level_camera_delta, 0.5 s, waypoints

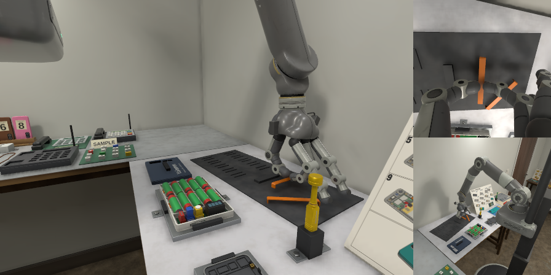R 205 237 510, 3 100 -5, 47 -5 -88, 4, tips 0 -16 158, 30 115 164, 0 11 160, -30 114 165. Camera 270, -1 24 97, 100 3 0

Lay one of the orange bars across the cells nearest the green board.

R401478469500505500497t500502499i500495503m500498499r500496502
